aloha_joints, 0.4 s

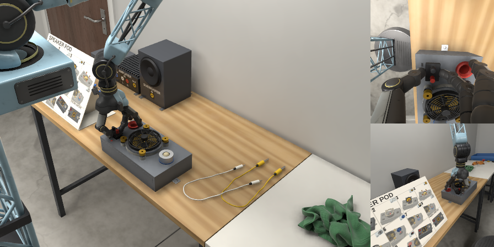R joints 5 73 25 134 42 -35 -41, 395 149 99, 4 2 -100, 99 10 4, 30, tips 0 -27 176, 30 95 176, 0 26 178, -30 94 176. Torso joints 884. Base. Camera -168 -977 996, 51 64 -58, 78 -62 0
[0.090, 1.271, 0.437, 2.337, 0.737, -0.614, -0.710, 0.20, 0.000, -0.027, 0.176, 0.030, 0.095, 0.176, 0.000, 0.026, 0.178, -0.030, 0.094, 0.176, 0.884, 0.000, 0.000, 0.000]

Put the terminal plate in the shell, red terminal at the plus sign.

[0.089, 1.282, 0.434, 2.330, 0.730, -0.617, -0.708, 0.10, 0.000, -0.014, 0.171, 0.030, 0.095, 0.176, 0.000, 0.004, 0.170, -0.030, 0.095, 0.176, 0.884, 0.000, 0.000, 0.000]
